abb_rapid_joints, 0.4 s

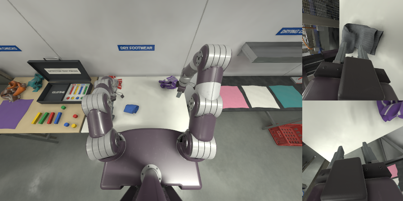R joints 5 50 -12 113 0 28 -75, 471 -226 1013, 1 0 -100, 94 -35 1, 60. L joints 13 66 38 37 156 -85 -102, 374 356 914, -73 25 -63, 64 -8 -77, 38. Torso joints 831. Base. Head 0 60. Camera 11 1 1690, 50 0 -87, 0 -100 0
T_ROB_R: MoveAbsJ [5.3,50.4,-12.3,113.3,0.0,27.9,-75.0], vmax, fine, tool0;
T_ROB_R: g_MoveTo 60.1;
T_ROB_L: MoveAbsJ [13.3,65.9,38.3,36.8,155.9,-85.3,-101.8], vmax, fine, tool0;
T_ROB_L: g_MoveTo 37.9;
Set_torso [830.9];
Set_base [0.0,0.0,0.0];
Set_head [0.0,60.0];

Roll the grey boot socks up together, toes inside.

T_ROB_R: MoveAbsJ [5.3,50.4,-12.3,113.4,0.0,27.8,-75.1], vmax, fine, tool0;
T_ROB_L: MoveAbsJ [14.9,43.5,52.4,48.5,156.6,-68.3,-99.7], vmax, fine, tool0;
T_ROB_L: g_MoveTo 46.9;
